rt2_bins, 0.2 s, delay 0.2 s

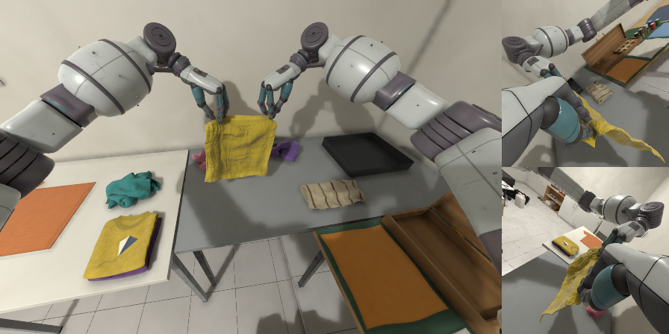R 783 -191 1146, -2 15 -99, -17 97 15, 0, tips 21 50 152, 31 60 154, 6 61 153. L 785 8 1145, -3 -14 -99, 26 96 -14, 0, tips 21 -45 154, 29 -66 155, 4 -63 156. Base. Head -10 42. Camera 213 -15 1414, 73 -13 -67, -17 -98 0

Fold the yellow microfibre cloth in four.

0 128 128 128 128 128 128 255 128 128 128 128 128 128 128 128 128 128 128 128 128 128 128 255 128 128 128 128 128 128 128 128 128 128 128 128 128 128
